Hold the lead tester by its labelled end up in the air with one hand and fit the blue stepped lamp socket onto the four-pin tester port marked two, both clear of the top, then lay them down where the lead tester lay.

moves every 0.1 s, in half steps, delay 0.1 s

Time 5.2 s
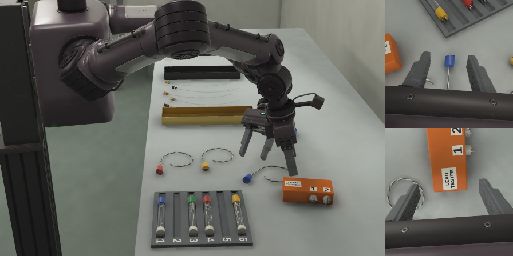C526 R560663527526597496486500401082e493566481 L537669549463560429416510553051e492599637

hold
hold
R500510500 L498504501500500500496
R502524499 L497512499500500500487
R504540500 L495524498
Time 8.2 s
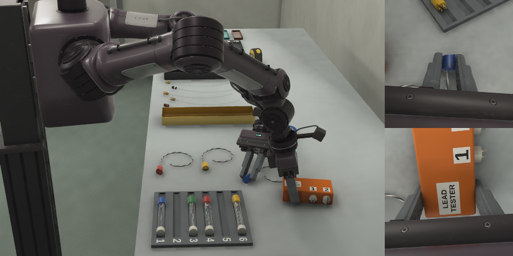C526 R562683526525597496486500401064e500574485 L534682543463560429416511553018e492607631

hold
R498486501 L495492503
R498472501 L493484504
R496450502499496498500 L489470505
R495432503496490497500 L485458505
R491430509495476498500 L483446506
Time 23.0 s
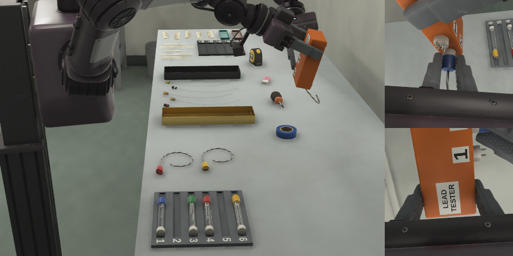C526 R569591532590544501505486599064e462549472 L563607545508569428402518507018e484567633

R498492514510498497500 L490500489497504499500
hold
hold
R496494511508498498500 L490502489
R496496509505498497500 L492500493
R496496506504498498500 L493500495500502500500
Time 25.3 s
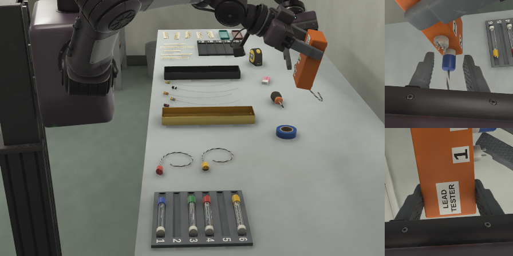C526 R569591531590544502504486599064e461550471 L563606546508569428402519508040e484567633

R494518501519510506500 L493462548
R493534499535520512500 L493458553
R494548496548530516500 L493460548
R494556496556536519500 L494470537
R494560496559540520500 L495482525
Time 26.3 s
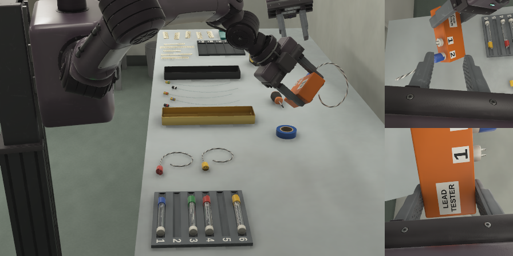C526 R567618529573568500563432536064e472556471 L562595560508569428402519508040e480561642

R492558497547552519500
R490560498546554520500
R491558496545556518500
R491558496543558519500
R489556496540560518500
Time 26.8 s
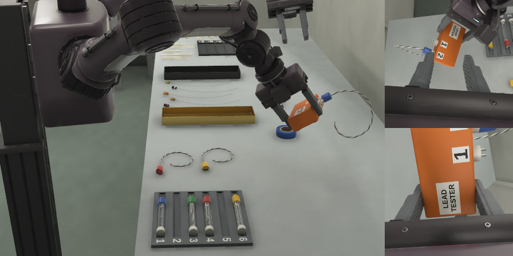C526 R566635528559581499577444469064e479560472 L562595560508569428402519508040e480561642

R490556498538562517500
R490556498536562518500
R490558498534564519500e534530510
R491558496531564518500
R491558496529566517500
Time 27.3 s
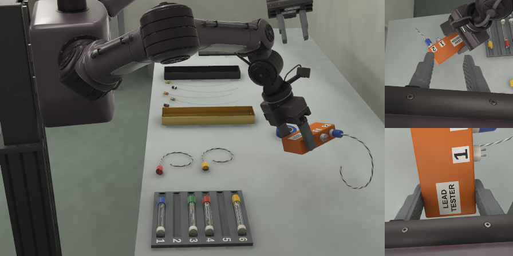C526 R564652527542591498547476415064e487566475 L562595560508569428402519508040e480561642

R490558498526566516500
R490558498521560514500
R492556497515552513500
R493556499511534508500
R496554500505516502500
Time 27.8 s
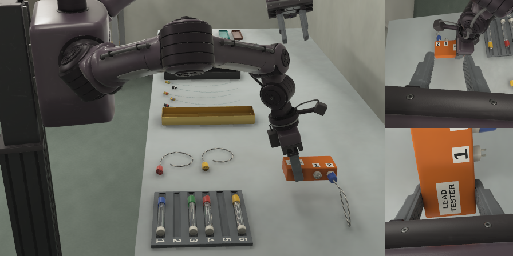C526 R562669526526596497495498400064e495573478 L562595560508569428402519508040e480561642

R496548500502506499500
R496542502500502500500
R498530501
R498520501
R496510502
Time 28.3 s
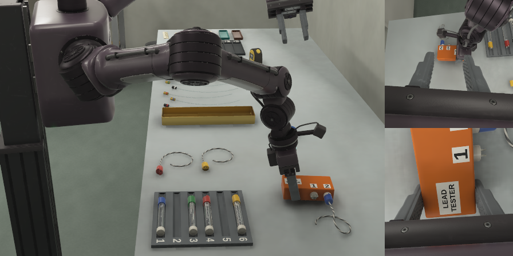C526 R562682526525597497490500400064e498579480 L562595560508569428402519508040e480561642

R496504502
hold
R498498501
hold
hold
R498498501500500500520
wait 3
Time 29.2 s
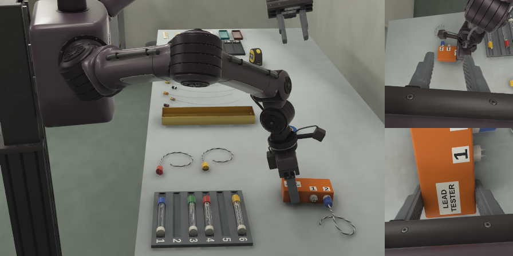C526 R562683526525597498491500400064e499579480 L562595560508569428402519508040e480561642

hold
hold
R496496502
R496488502
R496476502
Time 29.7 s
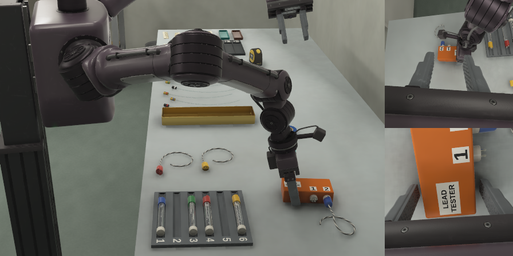C526 R562683526525597498491500400084e499579480 L562595560508569428402519508040e480561642

R495458503
R494442501
R494430501
R496426502e487480496
R498426501
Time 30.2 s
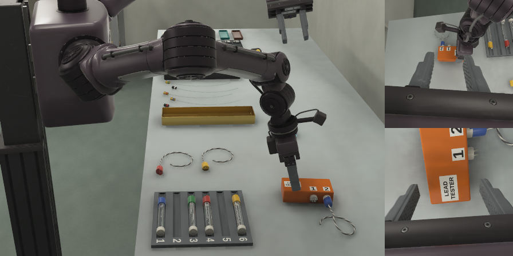C526 R561671526525597498491500400084e495574478 L562595560508569428402519508040e480561642

R498432501
R499448503
R496466502
R496484502
hold
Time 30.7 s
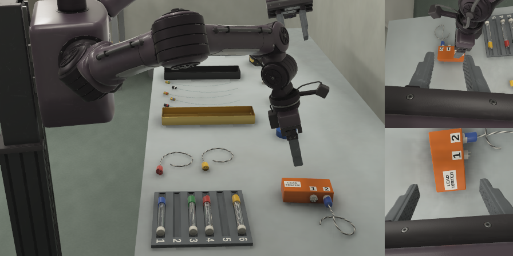C526 R561655526525597498491500400084e492569478 L562595560508569428402519508040e480561642

hold
hold
hold
hold
hold
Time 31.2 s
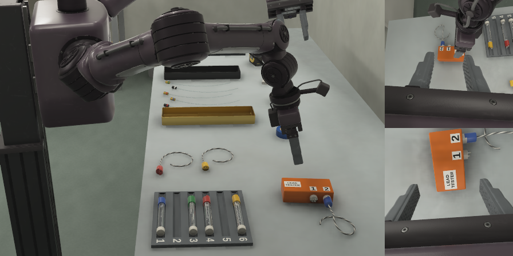C526 R561655526525597498491500400084e492569478 L562595560508569428402519508040e480561642

hold
hold
hold
hold
hold
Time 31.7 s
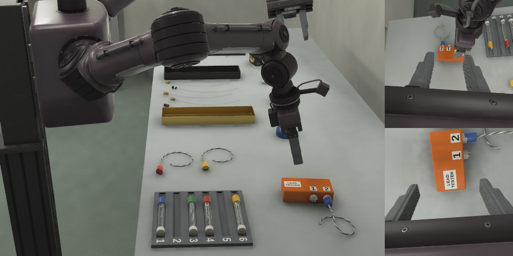C526 R561655526525597498491500400084e492569478 L562595560508569428402519508040e480561642

done
